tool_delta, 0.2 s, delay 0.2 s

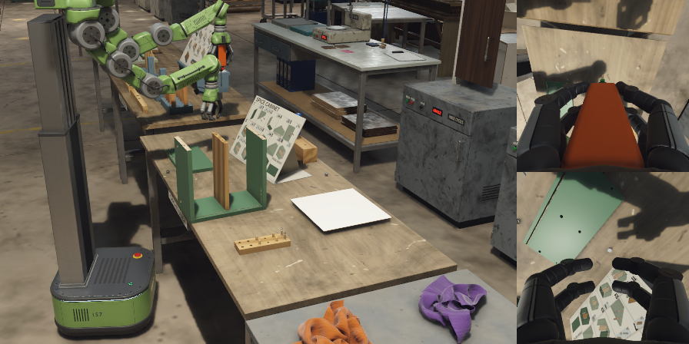R -211 809 2554, -1 100 -1, 43 1 90, 24, tips 18 -20 131, 18 20 131, -18 20 130, -18 -20 131. L -183 609 2851, 0 100 0, 91 0 42, 35, tips 20 24 145, 18 -26 146, -18 -25 146, -18 26 146. Base. Camera 988, 0 39 92, 100 0 0

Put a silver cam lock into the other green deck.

R500522502499500509500t500500499i500500500m500500500r500500500 L500500499500500500485t498469485i499544477m499543477r499457478 B500500500
